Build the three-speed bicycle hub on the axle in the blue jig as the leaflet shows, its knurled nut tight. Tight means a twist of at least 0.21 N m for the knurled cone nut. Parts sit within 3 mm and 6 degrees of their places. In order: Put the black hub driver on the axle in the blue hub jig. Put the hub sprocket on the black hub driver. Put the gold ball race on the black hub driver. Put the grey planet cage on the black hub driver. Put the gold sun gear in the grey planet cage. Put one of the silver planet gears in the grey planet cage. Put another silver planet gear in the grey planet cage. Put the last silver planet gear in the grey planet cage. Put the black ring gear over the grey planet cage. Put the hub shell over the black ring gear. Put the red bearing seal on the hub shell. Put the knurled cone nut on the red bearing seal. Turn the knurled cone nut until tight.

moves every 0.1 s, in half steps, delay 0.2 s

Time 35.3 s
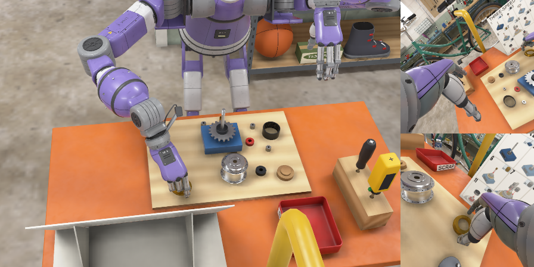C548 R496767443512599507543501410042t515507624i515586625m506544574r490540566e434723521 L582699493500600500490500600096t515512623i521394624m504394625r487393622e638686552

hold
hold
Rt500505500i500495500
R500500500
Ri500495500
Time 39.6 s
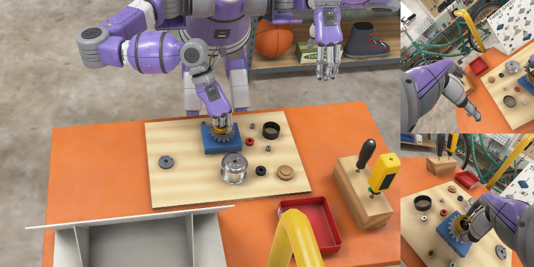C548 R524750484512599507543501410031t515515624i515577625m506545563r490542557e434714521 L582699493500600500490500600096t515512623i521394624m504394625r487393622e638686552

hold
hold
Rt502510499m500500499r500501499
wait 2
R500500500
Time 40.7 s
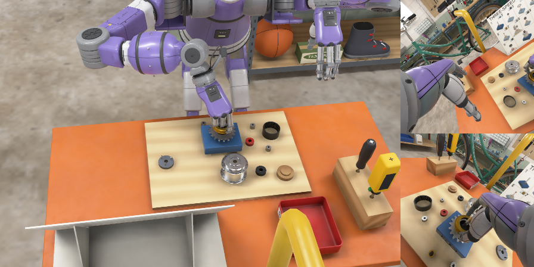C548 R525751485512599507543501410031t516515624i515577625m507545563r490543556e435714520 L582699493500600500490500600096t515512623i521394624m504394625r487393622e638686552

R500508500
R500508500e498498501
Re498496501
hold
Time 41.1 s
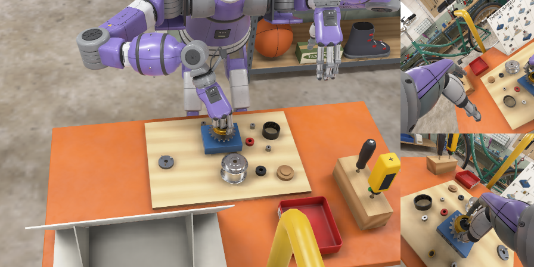C548 R525752485512599507543501410031t516515624i515577625m507545563r490543556e435715520 L582699493500600500490500600096t515512623i521394624m504394625r487393622e638686552

hold
hold
R500504500
R500508500
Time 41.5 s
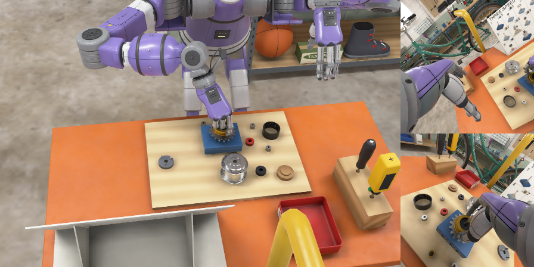C548 R525753485512599507543501410031t516515624i515577625m507545563r490543556e435714520 L582699493500600500490500600096t515512623i521394624m504394625r487393622e637687552

R500508500
R500506500t499509499
R501506502
Rt500507499i500493499
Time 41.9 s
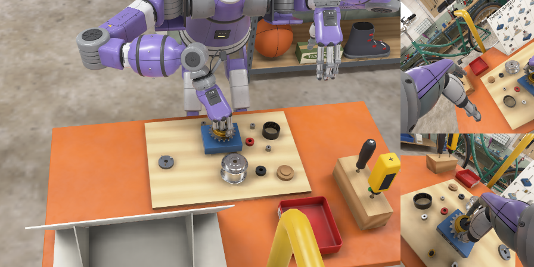C548 R525754484512599507543501410031t516515624i515577625m507545563r490543556e435715521 L582699493500600500490500600096t515512623i521394624m504394625r487393622e637687552

R500502500t501502500i500497500
Rt501499500i500501500
Rt501499500i500501500
Rt500498500i500502500
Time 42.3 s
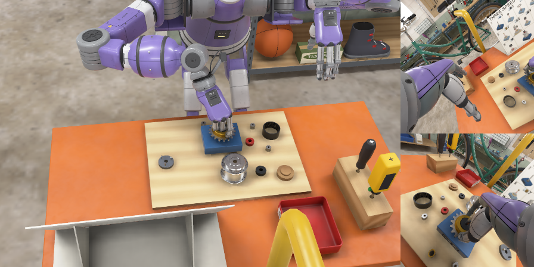C548 R525755485512599507544501410031t515514624i515577625m507545563r490543556e434715521 L582699493500600500490500600096t515512623i521394624m504394625r487393622e637687552

Rt500498500i500502500
Rt500496500i500504500
Rt501498500i501504500
Ri501504500
Ri500501500
Rt500497501i500503501m500500501
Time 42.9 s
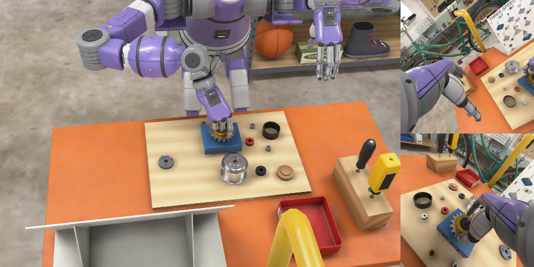C548 R525755485512599507543501410038t516510624i515582625m507545563r490543556e434715521 L582699493500600500490500600096t515512623i521394624m504394625r487393622e637687552

Rt499491501i499510501m500499503r500499502
Rt499484500i500516500m500499506r500498505
Rt499482498i500517498m500501507r500497507
Rt499487498i500512497m500501507r500498508
Rm500500506
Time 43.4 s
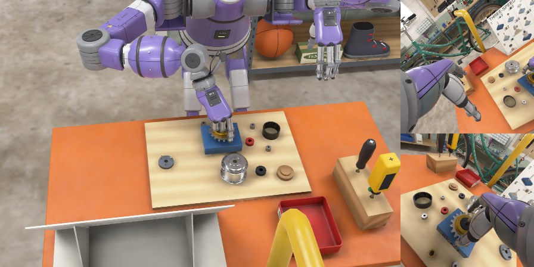C548 R525755485512599507543501410058t516497625i515597626m507544567r490542559e434716521 L582699493500600500490500600096t515512623i521394624m504394625r487393622e637687552

Ri500502499r500500503
hold
R500498500
R495494498
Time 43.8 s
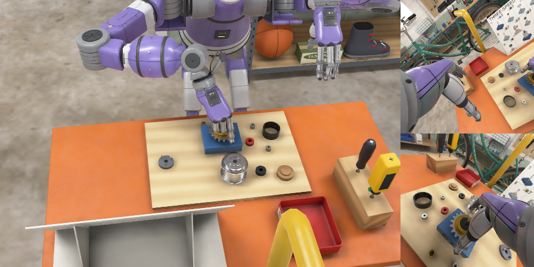C548 R525755485512599507543501410070t515488623i515603625m507544574r490540566e434716521 L582699493500600500490500600096t515512623i521394624m504394625r487393622e637687552

R485488493500502500500
R470482487499504498500
R457476479501508496500t501502501i500498501
R436474469502514493500t500508501i499492500
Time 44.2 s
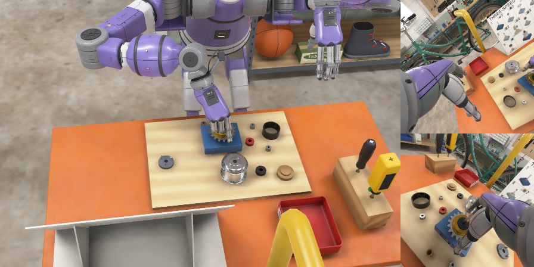C548 R523753484513599507543501410070t515488623i515602625m507544574r490540566e434715521 L582699493500600500490500600096t515512623i521394624m504394625r487393622e637687552

R419478462504518492500t500511501i499489500e452490546
R407492458503522490500t500513501i500490496
R405506457502524489500i500490488
R405526457502526489500i501489483
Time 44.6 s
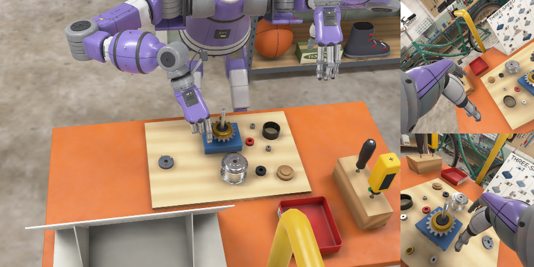C548 R509748477519598507533500406056t515496624i515591625m507544574r490540566e426714528 L582699493500600500490500600096t515512623i521394624m504394625r487393622e638686552

R412534459502524489500t500501497i500496491
R425544467501520491500t500505493i501497494
R442546473500514494500t500510485
R461546480501510496500t501511490i500498500
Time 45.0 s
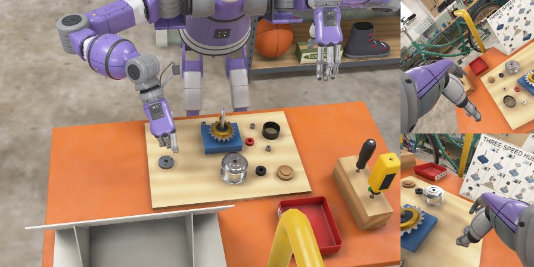C548 R489754468528596505515500401043t515504624i515580611m507544574r490540566e417717539 L582699493500600500490500600096t515512623i521394624m504394625r487393622e638686552

R476542485499506498500t500504501i500496498m500500498r500500498
R489532493t499498501i500500498m500499500r500500501
R497520497t500501494i500502500r500500501
R502510499t500503494i500500499m499500500r500500501
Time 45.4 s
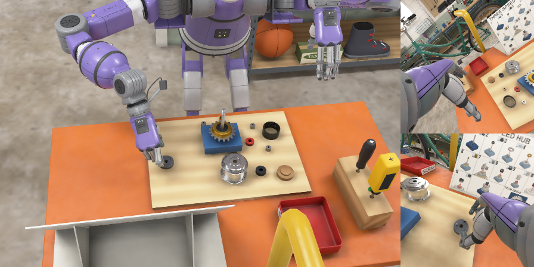C548 R482763464531595503509500400031t516514616i516576608m507544573r490540565e414720543 L582699493500600500490500600096t515512623i521394624m504394625r487393622e638686552

Rt500499497i500501500m500501500
Rt499498501i500499500
Rt500500497i500501500m500500501
hold
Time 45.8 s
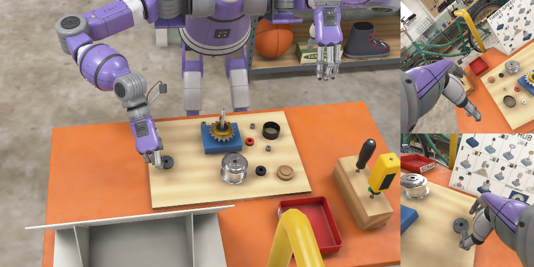C548 R482765463531595503509500400031t516514611i516578607m506544574r490540566e415721543 L582699493500600500490500600096t515512623i521394624m504394625r487393622e638686552

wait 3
R503506501500502500500
R507514502
R511520502500504500500
R511524501500506500500e502500495
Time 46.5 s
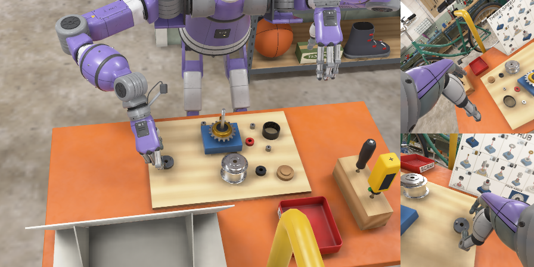C548 R483766464531595502509500400030t516515607i516578607m506544574r490540566e415721543 L582699493500600500490500600096t515512623i521394624m504394625r487393622e638686552

R511524501
R509520501500504500500
R507518502
R503512501500502500500t500502499i500497500
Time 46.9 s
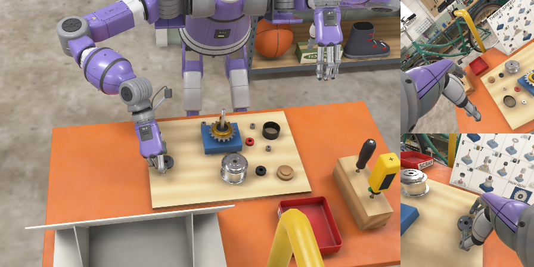C548 R485770464531595501506500400030t516515607i516578607m506544574r490540566e415721542 L582699493500600500490500600096t515512623i521394624m504394625r487393622e638686552

R500506500t501504499i501495500
R500504500
Rt501505499i501495500
Rt500501500i500499500
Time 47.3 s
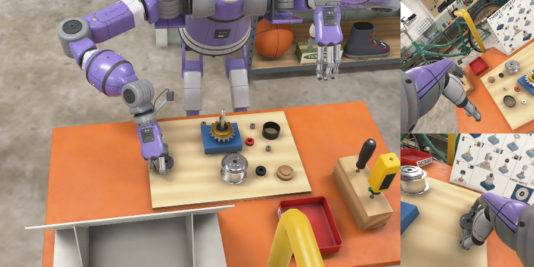C548 R485772464531595501504500400026t516518607i517575607m506544574r490540566e416722541 L582699493500600500490500600096t515512623i521394624m504394625r487393622e638686552

Rt500505499i500495499m500500498r500500498
Rt500509498i501492497m500500497r500500497
Rt500510498i501490497m500500497r500500497
Rm500500497r500500497
Rt501510498i502490497m500500497r500500497
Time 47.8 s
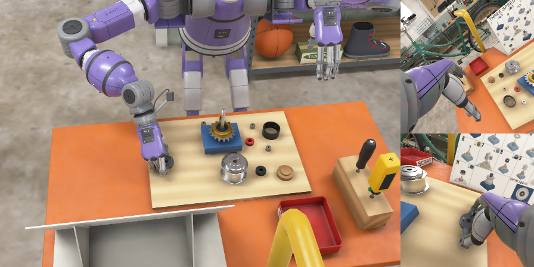C548 R485773464531595501504500400024t516519606i517573607m506544573r490540564e416722541 L582699493500600500490500600096t515512623i521394624m504394625r487393622e638686552

Rm500500497r500500497
Rm500500497r500500497
hold
R500498500m500500497r500501497
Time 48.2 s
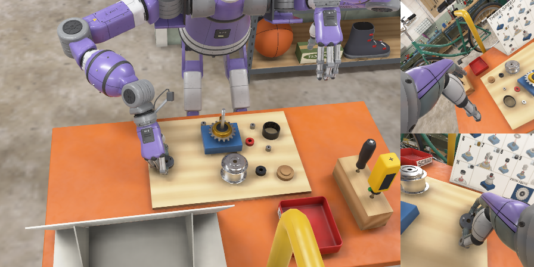C548 R485773464531595501504500400023t516520606i517573607m506544569r490540561e416722541 L582699493500600500490500600096t515512623i521394624m504394625r487393622e638686552

R500490500500502500500
R502478499500504500500m500500497
R507458502500510500500m500501498r500501499
R513440508500516500500
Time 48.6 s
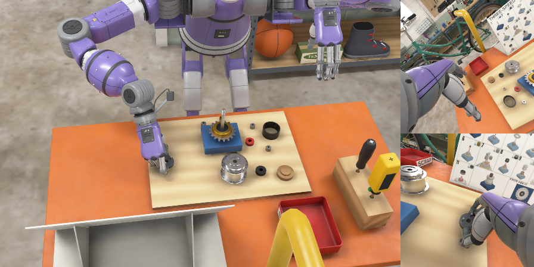C548 R485772464531595501504500400023t516520607i517573607m506544565r490541557e416722541 L582699493500600500490500600096t515512623i521394624m504394625r487393622e638686552

R526424514500524500500
R539420520500530500500
R552422527500536500500
R557430529500538500500e544470444
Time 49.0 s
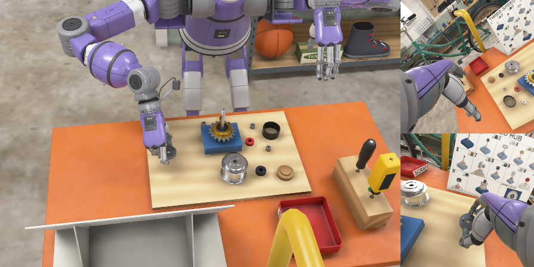C548 R488761465531595498492500400024t516520607i517573607m506545564r490542556e417720540 L582699493500600500490500600096t515512623i521394624m504394625r487393622e638686552

R562438532500538500500e555464439
R567442536501538502500e569460432
R574446538501538502500
R577454539501536502500e593452432
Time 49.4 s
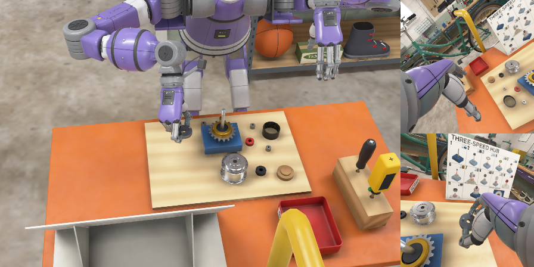C548 R500745471530595489466500406024t516520607i517573607m506545563r490542556e425714529 L582699493500600500490500600096t515512623i521394624m504394625r487393622e638686552

R576462537500532500500e594434448
R567474536502524499500e584430467
R555488530503516501500e567444479
R544500523501510502500e552460486
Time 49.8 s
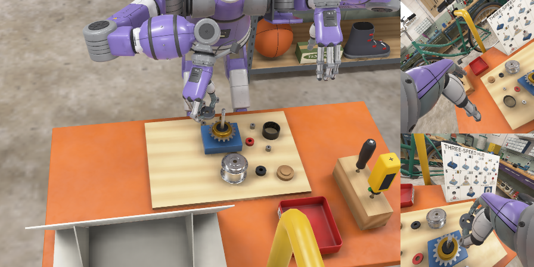C548 R515736479526595482443500418024t516520607i517573607m506545563r490542556e444703516 L583699493500600500490500600096t515512623i521394624m504394625r487393622e637686552

R528512514e528474495
R513514506e511484501
hold
R500502500
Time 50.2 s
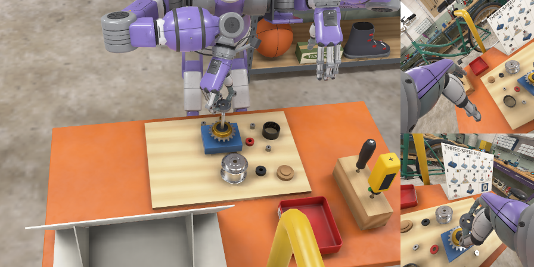C548 R524735484523595480436499423024t516520607i517573607m506545563r490542556e455694513 L583699493500600500490500600096t515512623i521394624m504394625r487393622e638686552

hold
hold
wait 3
R500500500500506500500e506492500
R498502501500512500500e509484501
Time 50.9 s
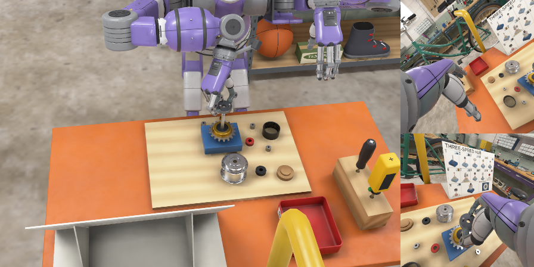C548 R525736484523595480436500423024t516520607i517573607m506545563r490542556e455693513 L582699493500600500490500600096t515512623i521394624m504394625r487393622e638686552

R499502503500516500500
R499502503500516500500e513484500
R498504501e510482503
R497506499e502484506
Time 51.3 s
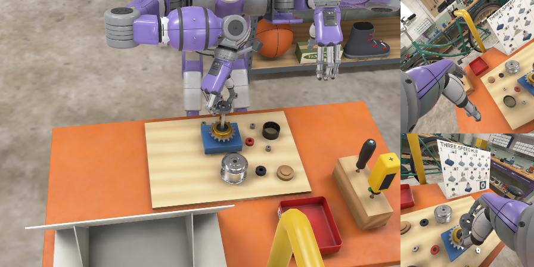C548 R524737484522595478430500428024t516520607i517573607m506545563r490542556e457691513 L582699493500600500490500600096t515512623i521394624m504394625r487393622e638686552

R500510500e499488504
R500508500e499488504
hold
hold
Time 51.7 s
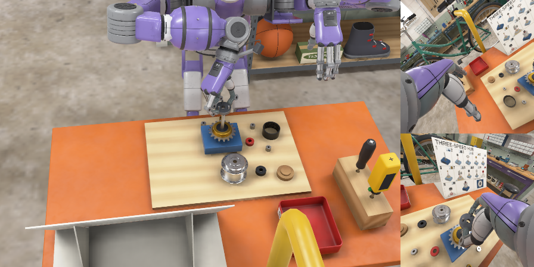C548 R524738484521595477428500431024t516520607i517573607m506545563r490542556e458688514 L582699493500600500490500600096t515512623i521394624m504394625r487393622e638686552

hold
R498508501
R498516501
R498526501
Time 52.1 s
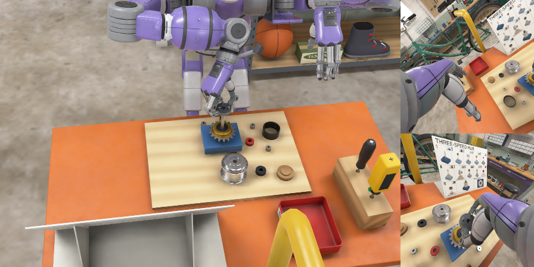C548 R524739484521595477428500431024t517520607i517573607m506545563r490542556e458687514 L583699493500600500490500600096t515512623i521394624m504394625r487393622e638686552

R498532501
R500536500
R500536500
R500536500
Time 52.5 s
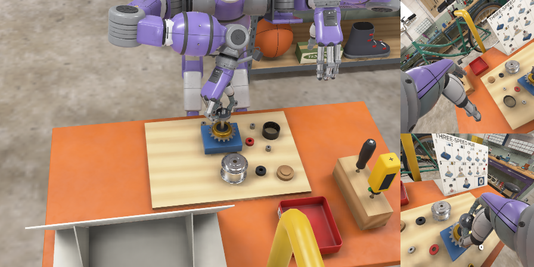C548 R524745484521595477428500431023t517520607i517572607m506545563r490542556e459690513 L582699493500600500490500600096t515512623i521394624m504394625r487393622e638686552

R498534501e501512496
R498530501
R500524500t502511497m500500499r500501499
R499518498
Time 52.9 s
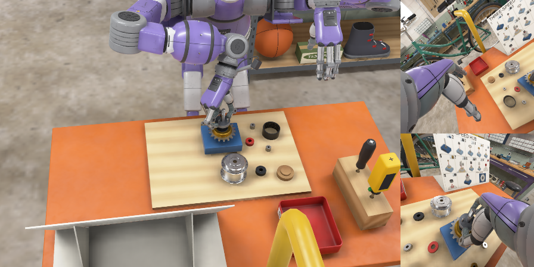C548 R524752484521595477428500431023t517520607i517572607m506545563r490542556e459693511 L582699493500600500490500600096t515512623i521394624m504394625r487393622e638686552

R499514498
R500510500
R499506498t501508498i501493498
Rt500503499i500498499
